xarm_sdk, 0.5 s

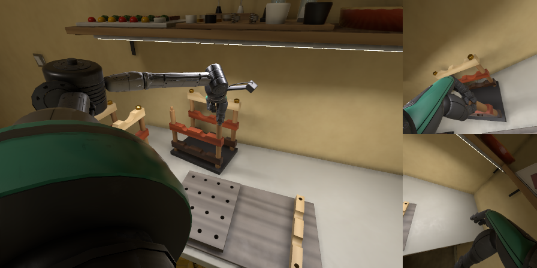R 464 -92 424, 0 0 -100, 100 0 0, 96, tips 15 -12 123, 21 106 124, 4 106 125, -13 107 122, -28 104 102. L 474 562 262, 2 3 -100, -66 -75 -3, 3, tips 15 -36 125, 23 -51 125, 6 -57 125, -10 -41 59, -22 -41 53. Base. Head 56 33. Camera 57 74 616, 47 69 -55, 82 -57 -1
right.set_servo_cartesian([463.8, -92.0, 423.7, -180.0, -0.1, 90.0])
right.set_gripper_position(850)
right.move_thumb(14.9, -12.0, 123.1)
right.move_index(21.1, 105.6, 124.2)
right.move_middle(3.9, 106.3, 125.3)
right.move_ring(-12.5, 106.7, 121.6)
right.move_little(-28.1, 104.4, 102.2)
left.set_servo_cartesian([473.7, 561.5, 261.6, -178.0, 0.2, -41.0])
left.set_gripper_position(24)
left.move_thumb(15.0, -36.1, 124.8)
left.move_index(23.1, -50.8, 125.4)
left.move_middle(6.2, -56.9, 125.2)
left.move_ring(-9.9, -41.4, 59.3)
left.move_little(-21.7, -41.0, 53.2)
base.move(0.0, 0.0, 0.0)
head.move(55.5, 32.6)

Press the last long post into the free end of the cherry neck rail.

right.set_servo_cartesian([463.9, -92.3, 423.3, -179.9, -0.1, 90.0])
left.set_servo_cartesian([475.2, 561.3, 262.0, -178.0, 0.2, -41.0])
left.set_gripper_position(0)
left.move_thumb(15.3, -43.8, 122.6)
left.move_index(23.1, -47.8, 124.3)
left.move_middle(6.0, -52.9, 123.5)
left.move_ring(-10.0, -41.5, 59.3)
left.move_little(-21.4, -41.0, 53.0)
base.move(0.2, -0.1, 0.0)
